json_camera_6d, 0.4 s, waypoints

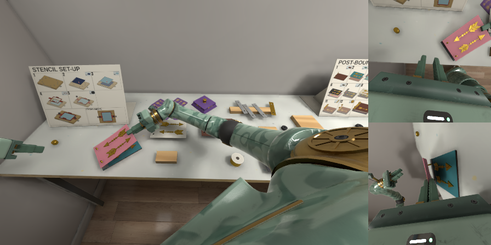R -242 46 594, -85 52 -5, 25 49 84, 1. L -478 84 423, 8 25 96, 98 13 -12, 19. Base. Head -34 47. Camera 538, 0 -68 -73
{"right": {"position": [-0.242, 0.046, 0.594], "rotation": [-0.460, -0.699, 0.547, 0.250, 0.490, 0.835], "gripper": 0.001}, "left": {"position": [-0.478, 0.084, 0.423], "rotation": [0.154, -0.958, 0.241, 0.985, 0.130, -0.115], "gripper": 0.019}, "base": [0.000, 0.000, 0.000], "head": [-0.600, 0.823]}

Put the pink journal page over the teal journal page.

{"right": {"position": [-0.240, 0.048, 0.598], "rotation": [-0.460, -0.699, 0.547, 0.249, 0.490, 0.835], "gripper": 0.040}, "left": {"position": [-0.478, 0.084, 0.423], "rotation": [0.155, -0.958, 0.241, 0.985, 0.130, -0.115], "gripper": 0.019}, "base": [0.000, 0.000, 0.000], "head": [-0.600, 0.823]}
